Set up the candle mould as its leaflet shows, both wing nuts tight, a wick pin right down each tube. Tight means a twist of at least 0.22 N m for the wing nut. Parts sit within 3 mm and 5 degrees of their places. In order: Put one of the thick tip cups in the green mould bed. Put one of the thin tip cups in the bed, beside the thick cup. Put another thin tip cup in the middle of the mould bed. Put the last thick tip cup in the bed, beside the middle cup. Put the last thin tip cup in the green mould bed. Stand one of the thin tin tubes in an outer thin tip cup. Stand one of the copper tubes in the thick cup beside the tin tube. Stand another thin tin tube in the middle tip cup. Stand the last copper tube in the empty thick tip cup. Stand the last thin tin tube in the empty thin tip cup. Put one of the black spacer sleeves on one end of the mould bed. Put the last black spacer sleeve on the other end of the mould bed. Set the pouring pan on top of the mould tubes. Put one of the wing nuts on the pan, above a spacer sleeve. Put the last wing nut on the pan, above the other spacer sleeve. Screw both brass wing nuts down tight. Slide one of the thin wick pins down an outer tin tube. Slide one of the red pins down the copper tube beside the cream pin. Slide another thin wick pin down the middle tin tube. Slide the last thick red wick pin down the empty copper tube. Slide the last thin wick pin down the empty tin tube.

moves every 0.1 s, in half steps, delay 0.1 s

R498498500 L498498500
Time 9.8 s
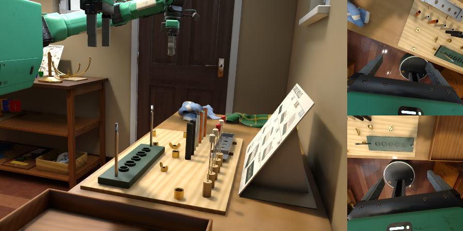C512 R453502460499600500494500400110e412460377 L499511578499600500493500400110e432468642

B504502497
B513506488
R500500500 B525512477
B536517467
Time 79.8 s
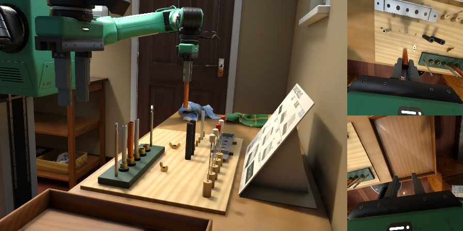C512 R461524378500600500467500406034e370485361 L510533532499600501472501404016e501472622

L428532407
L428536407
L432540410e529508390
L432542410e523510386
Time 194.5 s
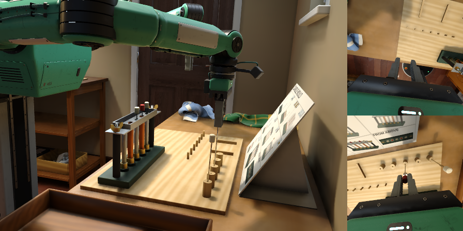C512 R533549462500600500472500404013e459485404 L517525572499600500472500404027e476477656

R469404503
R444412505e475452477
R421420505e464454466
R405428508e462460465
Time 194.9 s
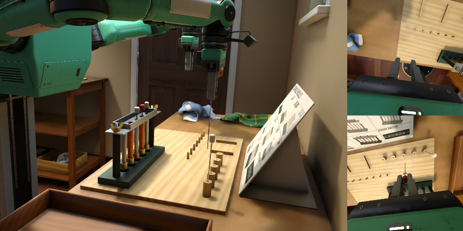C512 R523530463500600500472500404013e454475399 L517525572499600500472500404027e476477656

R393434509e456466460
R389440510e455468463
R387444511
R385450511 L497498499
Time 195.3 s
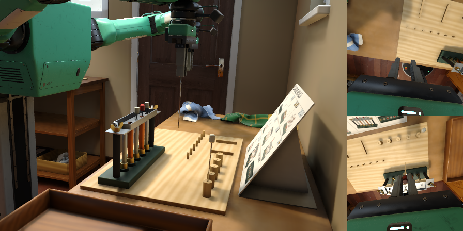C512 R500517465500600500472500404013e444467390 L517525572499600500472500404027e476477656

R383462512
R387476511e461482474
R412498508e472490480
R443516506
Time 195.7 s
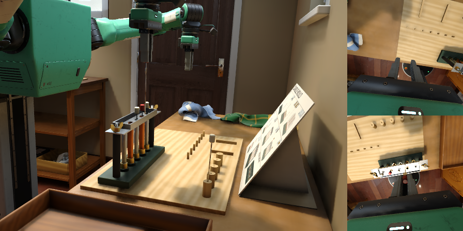C512 R478512467500600500472500404013e435464385 L516525572500600500472500404027e477477656

R472516504
R492506501
hold
hold
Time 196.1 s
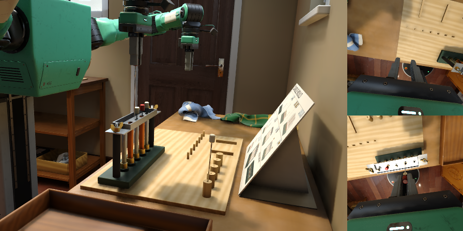C512 R475514467499600500472500404013e435465384 L517525572499600500472500404027e477477656

hold
hold
R488506502
R479514506499500498500
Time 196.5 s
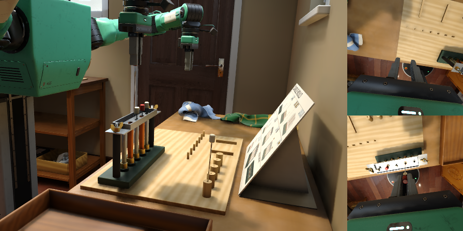C512 R474514468499600500472500404013e434465384 L517525572499600500472500404027e477477656

R482516504
R490514501
R497514499
R497516499
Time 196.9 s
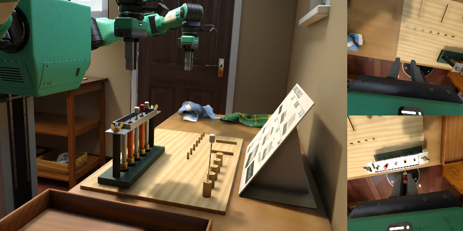C512 R472518468500600500472500404013e435466383 L517525572500600500472500404027e477477656

R497530499
R497546499
R497568499e507532495
R497586499e509540497
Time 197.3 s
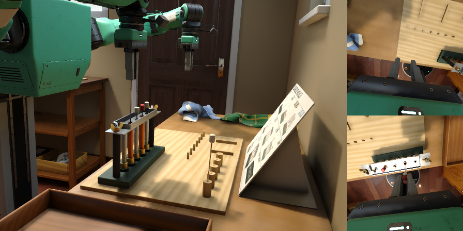C512 R472528468500600500472500404013e436471383 L517525572499600500472500404027e477477656

R497588499e509542495
R497578499
R496560499
R496544499
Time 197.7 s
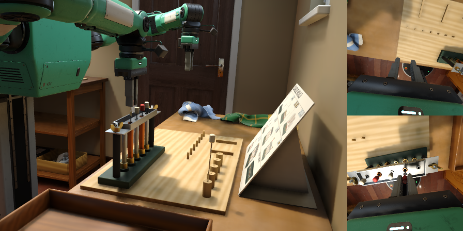C512 R472545468500600500472500404013e438479382 L517525572499600500472500404027e477477656

R498530501
R498518501
R497508499
hold
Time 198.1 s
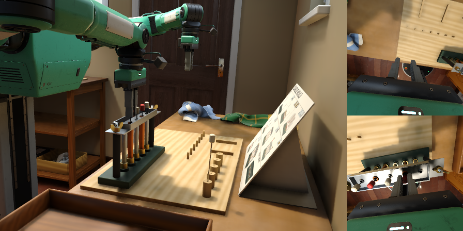C512 R472550469500600500472500404013e438482382 L517525572500600500472500404027e477477656

hold
R497500499500500500511
hold
hold
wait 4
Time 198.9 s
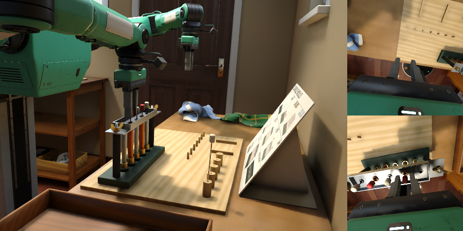C512 R472550468500600500472500404024e438482382 L517525572499600500472500404027e477477656

hold
R497484499
R497458499
R512442492
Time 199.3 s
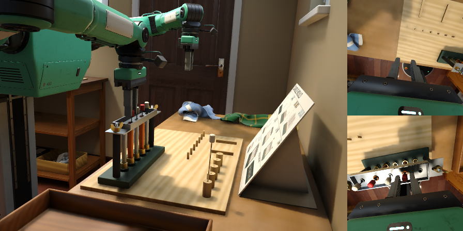C512 R472546468500600500472500404024e438480382 L517525572499600500472500404027e477477656

R533442480
R559458462500500500504e489484493
R582482445e495496498
R598502435e502508499
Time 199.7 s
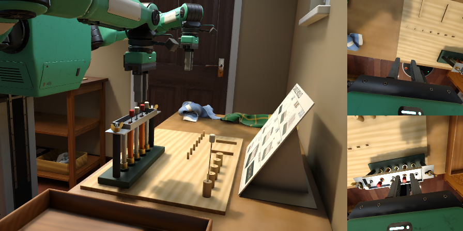C512 R485537461500600500472500404028e436477381 L517525572500600500472500404027e477477656

R600510435e510516505
R598514435e516516509
R598518435e522520513
R599522437e528518520
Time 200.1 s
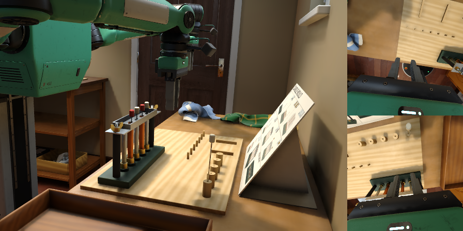C512 R506540448499600500472500404028e439480383 L517525572500600500472500404027e477477656

R597526438
R583526447
R561524461
R534518477
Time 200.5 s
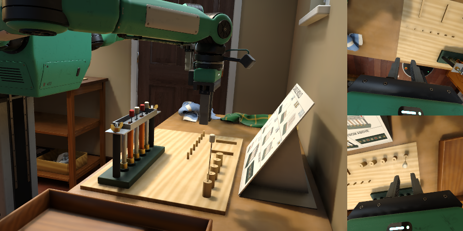C512 R524546436499600501472500404028e444484387 L517525572499600500472500404027e476477656

R512508492
hold
R497498499500498500500
hold
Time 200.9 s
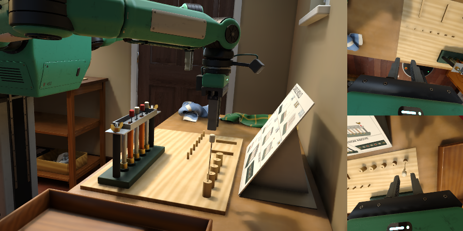C512 R526547435500600500473500404028e445485388 L517525572500600500472500404027e476477656

R498500501500500500500
hold
R496502499
R496518499
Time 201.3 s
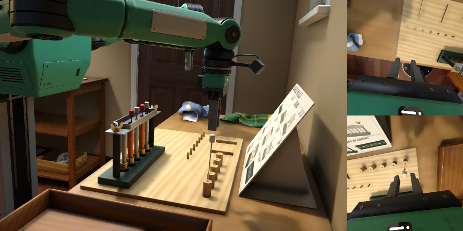C512 R526547435500600500473500404028e445485388 L517525572499600500472500404027e476477656

R496534499
R498536501
R497528499
R497518499
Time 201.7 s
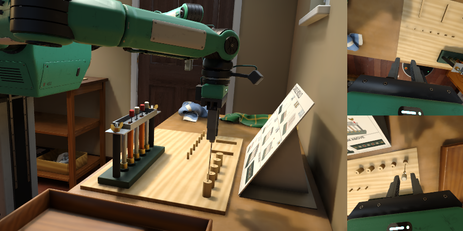C512 R526554435499600500473500404028e446488388 L517525572499600500472500404027e476477656

R497510499
hold
hold
R497498499500500500472
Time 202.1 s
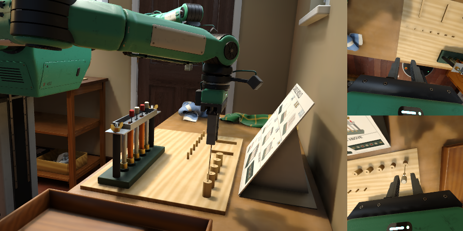C512 R526556435500600500473500404028e446489388 L517525572500600500472500404027e476477656

hold
hold
hold
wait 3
R494484502
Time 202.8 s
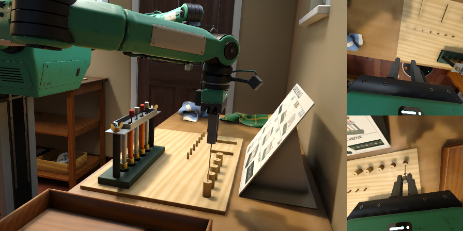C512 R526556435499600500473500404013e446489388 L517525572499600500472500404027e476477656

R492464503
R494434500
R492412501500504500500e496458501
R471404508500512500500e488450496
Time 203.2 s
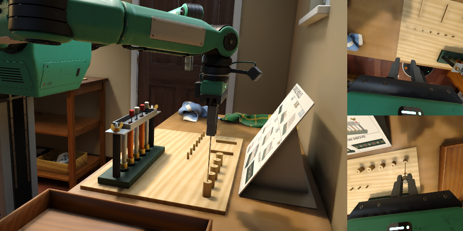C512 R525546436500600500473500404013e444483387 L517525572499600500472500404027e476477656

R445412520500522500500
R425420527500534500500
R410426532501542502500
R400432536501544502500
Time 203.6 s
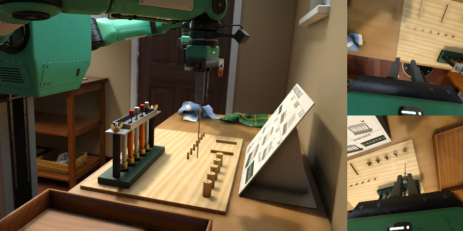C512 R513528440500600500455500411013e437474383 L517525572499600500472500404027e476477656

R396440537501546502500e459462481
R393446538501548502500e457462481
R391452539501548502500e460466484
R391462539501548502500e464472488
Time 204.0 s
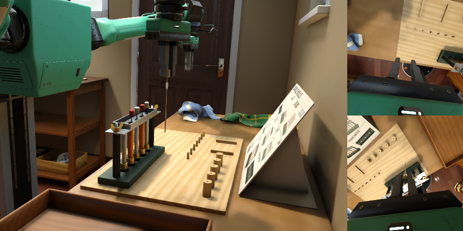C512 R491516448500600499427500431013e427466378 L517525572499600500472500404027e476477656

R397474539501548502500e466474489
R419498529501538502500
R447516519501524502500
R474516509503512501500
